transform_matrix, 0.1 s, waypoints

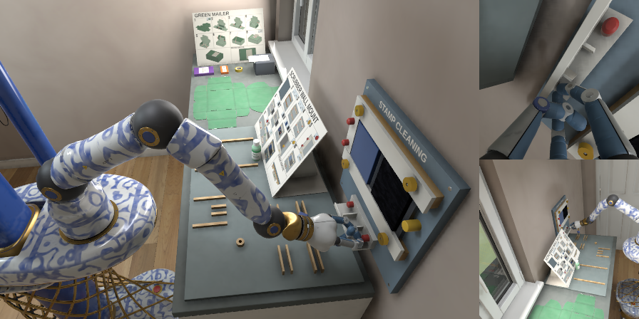R 775 -146 125, 91 -1 -42, 42 0 91, 12, tips 0 28 101, 7 0 145, -7 1 145. Base. Camera 470 -552 801, 3 74 -67, 100 -8 -4
matrix: 0.007 0.423 0.906 0.775 1.000 0.005 -0.010 -0.146 -0.008 0.906 -0.423 0.125; gripper: 0.012; thumb: 0.000 0.028 0.101; index: 0.007 0.000 0.145; middle: -0.007 0.001 0.145
base: 0.000 0.000 0.000

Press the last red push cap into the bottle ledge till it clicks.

matrix: -0.001 0.422 0.907 0.784 1.000 0.007 -0.002 -0.146 -0.008 0.907 -0.422 0.125; gripper: 0.011; thumb: 0.000 0.027 0.099; index: 0.002 0.007 0.145; middle: -0.001 0.007 0.146
